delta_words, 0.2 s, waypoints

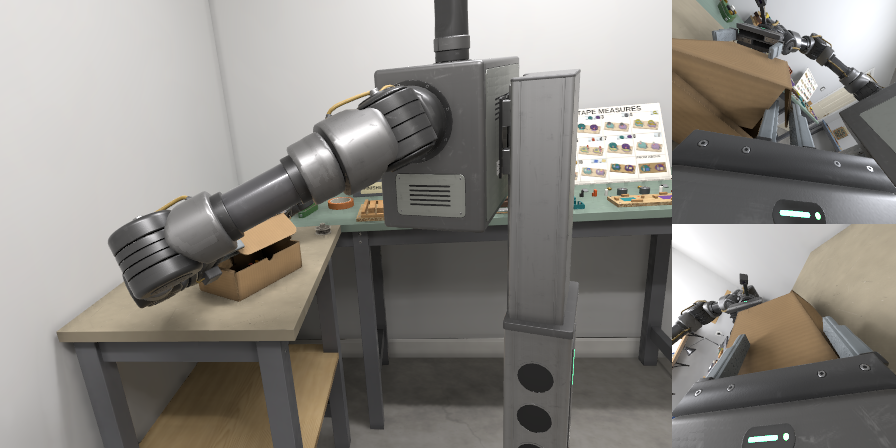R -265 377 1216, -58 21 -79, -54 63 56, 103. L -268 357 1035, 60 0 80, 61 -65 -46, 16. Base. Camera 1365, -3 30 95, 100 10 0

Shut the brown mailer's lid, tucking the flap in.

R near 1 tipaway 0 close 1 L right 7 up 9 near 5 tipnear 12 tipright 16 open 12 B500500500
